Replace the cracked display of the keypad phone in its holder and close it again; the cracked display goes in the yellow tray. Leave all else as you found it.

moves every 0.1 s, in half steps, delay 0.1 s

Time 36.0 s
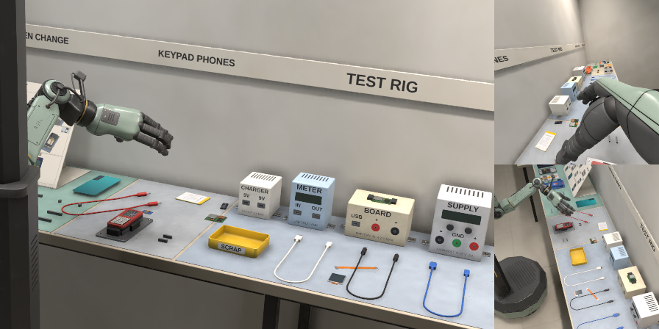C518 R445628695537564567592486462115t519487648i527625649m505626650r484626645e384624584

hold
Rm500498500
Ri497500500m500477498r500488501
Ri495500500m501448482r500451492
Ri493500499m502436455r502430465
Rm502454450r503440438
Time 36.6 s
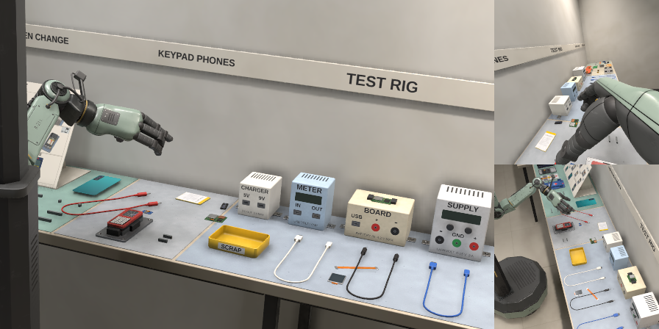C518 R445628695537564567592486462099t519487648i523624649m506585640r483592643e384624584

Rm502480464r504472445
Rm501495486
Rm500498492r500500491
Ri500501500m500500494
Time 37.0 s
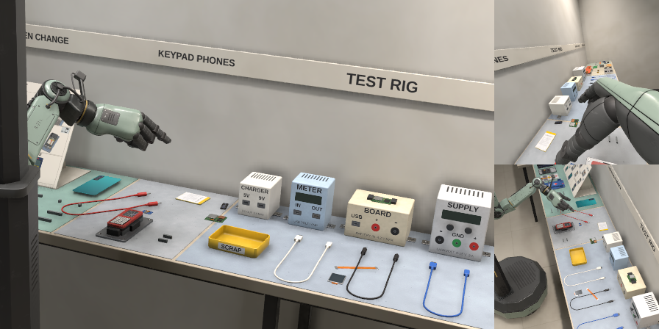C518 R445628695537564567592486462081t520487647i520621650m508553595r487548581e384624584

R497508495497500502500t500503501i500497500m500500496
R494522487494500506500t500507501i500494500
R488538477490500511500t500510501i500491500
R482552469487500513500t500511500i500490500
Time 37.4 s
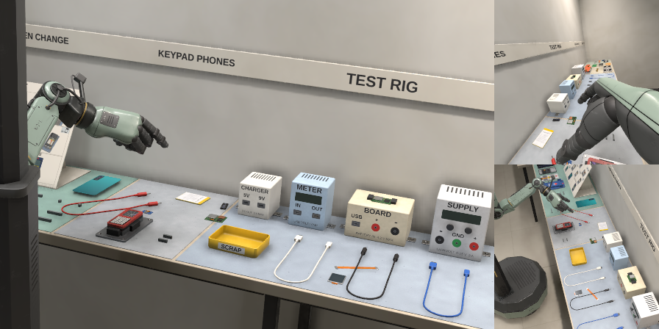C518 R444631694535567565592488463073t520492649i520616650m508553590r487548580e384624584

R481562462484500515500t500510500i500490500
R480568461483498518500t500510500i500489498
R480566465483498518500t500510500i500489492
R483560470484500515500t500510495i501490486
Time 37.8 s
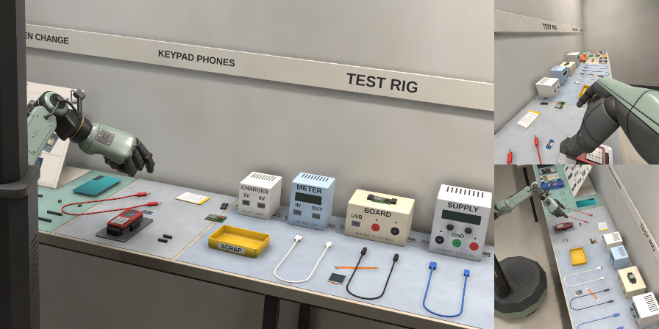C518 R439646685526578557593495464053t520505649i520601649m508553590r487548580e383623578

R490548480488500510500t500511488i500496492
R495536492494500506500t501510484i501497492
R499520498498500504500t501505490i501498495
R500508500t500504497i500496497m500500499
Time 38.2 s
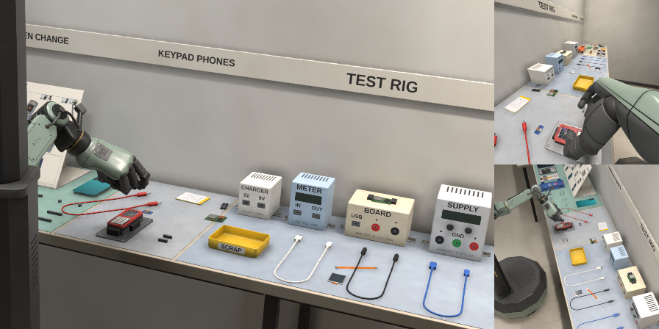C518 R437656681521583551593499464034t521519635i521593636m508553590r487548580e383623576

Rt500510498i501490496m500500496r500500497
Rt500501497i500500499m501500500r500501500
Rm500500501
R500504500r500500501
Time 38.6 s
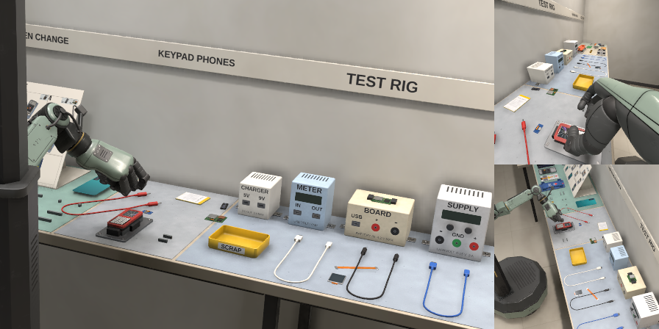C518 R437656681520584551593499464026t521525632i522588632m508552588r487548579e383623576

R500518500e501518502
R500536500e501536502
R500544500e500544500
R500542500e500542500
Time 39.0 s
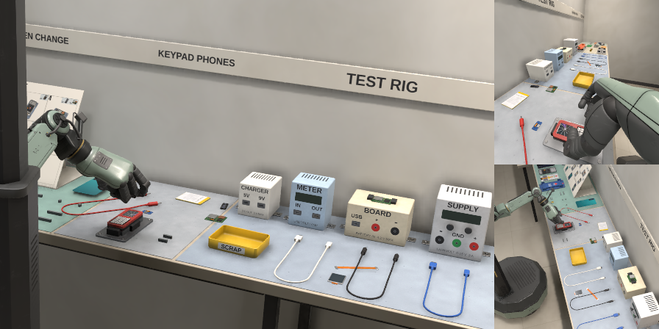C518 R437662681520584551593499464031t521522631i521591633m508553589r487548580e383627576

R500532500e501540502
R500516500e501524502
hold
hold
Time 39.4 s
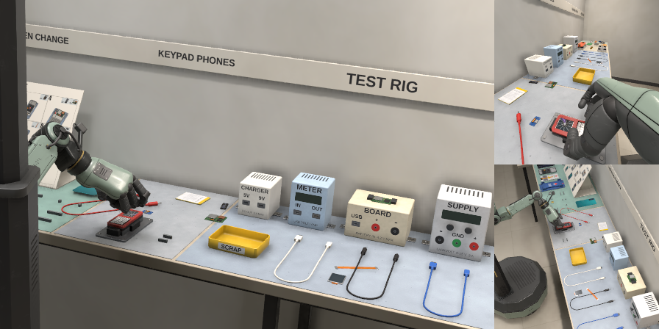C518 R437667681520584551593499464031t521522631i521591633m508553589r487548580e383635576

hold
hold
R501504502492500503500
R500508504486500504500
R503512508479500508500
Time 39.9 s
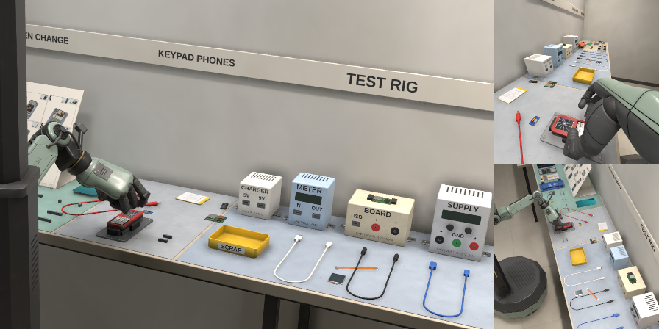C518 R437668681520585549593499465031t521522631i521591633m508553589r487548580e383635577

R504516510473500510500
R504520510469502510500
R504520510469500510500
R504520510467500512500
